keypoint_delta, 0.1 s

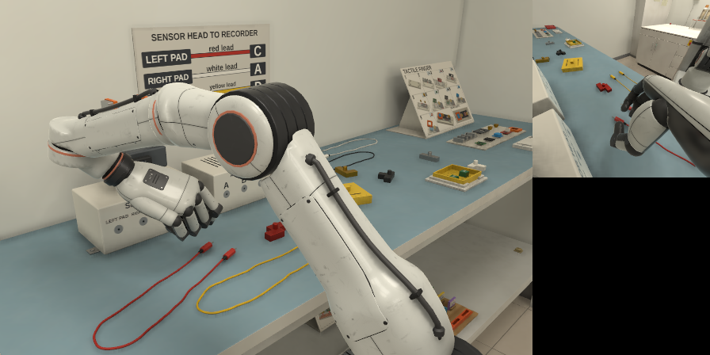R -161 419 861, 15 86 49, 96 -1 -28, 15, tips 24 41 154, 25 92 156, 9 62 106, -14 57 94, -30 56 85. Base. Camera 488, 0 35 94, 100 1 0

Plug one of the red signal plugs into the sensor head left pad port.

R500516500496499501504499499t500500500i500500500m500500500r500500500l500500500 B500500500
